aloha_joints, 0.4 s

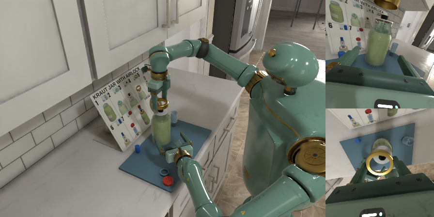R joints 123 39 -99 91 -111 118 -139, 504 -212 1148, 1 1 -100, -50 -87 -1, 72. L joints 68 24 -92 102 112 15 122, 464 -132 1011, 34 -94 0, -94 -34 0, 110. Torso joints 328. Base. Camera 493 724 1730, 0 -84 -55, -100 1 -2
[1.188, 0.416, -1.609, 1.788, 1.951, 0.266, 2.126, 1.00, 2.138, 0.686, -1.733, 1.589, -1.930, 2.067, -2.423, 0.66, 0.328, 0.000, 0.000, 0.000]

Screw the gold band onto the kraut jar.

[1.180, 0.395, -1.589, 1.751, 1.940, 0.243, 2.146, 1.00, 2.146, 0.713, -1.743, 1.609, -1.932, 2.074, -2.436, 0.55, 0.328, 0.000, 0.000, 0.000]
